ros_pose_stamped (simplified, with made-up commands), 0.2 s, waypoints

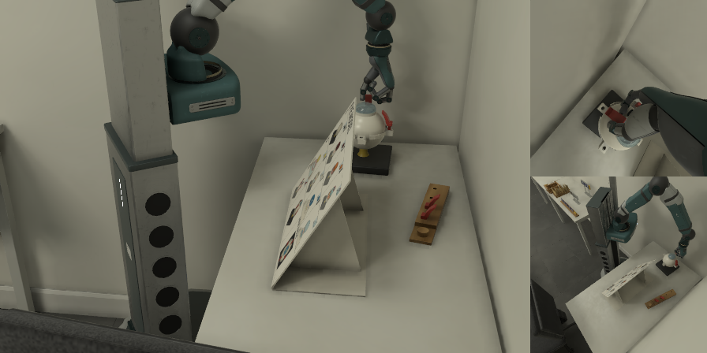R 515 -27 172, -48 36 -80, 64 -47 -60, 0, tips 22 47 122, 23 70 99, 5 40 64. Base. Camera -426 -1558 887, 34 81 -47, 92 -40 -2
pose: {position: {x: 0.5149, y: -0.0270, z: 0.1724}, orientation: {x: -0.846, y: -0.428, z: 0.143, w: 0.283}}
gripper: {position: 0.0000}
thumb: {thumb_x: 0.0225, thumb_y: 0.0468, thumb_z: 0.1217}
index: {index_x: 0.0229, index_y: 0.0702, index_z: 0.0988}
middle: {middle_x: 0.0050, middle_y: 0.0400, middle_z: 0.0637}
base: {forward: 0.0000, left: 0.0000, turn_left: 0.000}

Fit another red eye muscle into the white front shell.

pose: {position: {x: 0.5147, y: -0.0252, z: 0.1647}, orientation: {x: -0.846, y: -0.429, z: 0.142, w: 0.282}}
gripper: {position: 0.0004}
thumb: {thumb_x: 0.0234, thumb_y: 0.0510, thumb_z: 0.1199}
index: {index_x: 0.0228, index_y: 0.0697, index_z: 0.0989}
middle: {middle_x: 0.0050, middle_y: 0.0400, middle_z: 0.0636}
base: {forward: 0.0001, left: 0.0000, turn_left: 0.000}
